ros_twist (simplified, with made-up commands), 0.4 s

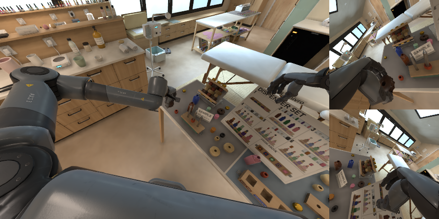R 527 -392 1191, 1 1 -100, 100 8 1, 36, tips 16 20 124, 26 73 125, 6 73 124, -15 73 121. L 547 55 1039, 0 0 -100, -97 25 0, 46, tips 17 -14 124, 26 -76 124, 6 -77 124, -15 -70 121. Base. Camera 124 13 1522, 60 10 -79, 17 -99 0

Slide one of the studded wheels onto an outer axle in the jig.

right_twist: {linear: {x: 0.000, y: 0.000, z: 0.000}, angular: {x: 0.00, y: 0.00, z: 0.00}}
right_gripper: {position: 0.036}
right_thumb: {thumb_x: 0.000, thumb_y: 0.000, thumb_z: 0.000}
right_index: {index_x: 0.000, index_y: 0.000, index_z: 0.000}
right_middle: {middle_x: 0.000, middle_y: 0.000, middle_z: 0.000}
right_ring: {ring_x: 0.000, ring_y: 0.000, ring_z: 0.000}
left_twist: {linear: {x: -0.033, y: -0.223, z: 0.067}, angular: {x: -0.01, y: 0.00, z: -0.38}}
left_gripper: {position: 0.032}
left_thumb: {thumb_x: 0.000, thumb_y: 0.000, thumb_z: 0.000}
left_index: {index_x: 0.000, index_y: 0.000, index_z: 0.000}
left_middle: {middle_x: 0.000, middle_y: 0.000, middle_z: 0.000}
left_ring: {ring_x: 0.000, ring_y: 0.000, ring_z: 0.000}
cmd_vel: {linear: {x: 0.000, y: 0.000}, angular: {z: 0.000}}
